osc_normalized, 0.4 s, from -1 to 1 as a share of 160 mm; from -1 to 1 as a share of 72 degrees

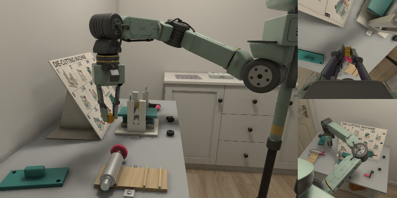R 688 200 899, 1 0 -100, -82 -57 -1, 20. Base. Camera 444 753 1118, 21 -94 -28, -97 -22 2

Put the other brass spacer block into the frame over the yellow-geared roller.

[-0.149, -0.344, 0.346, 0.001, 0.001, 0.421, 0.81, 0.000, 0.000, 0.000]
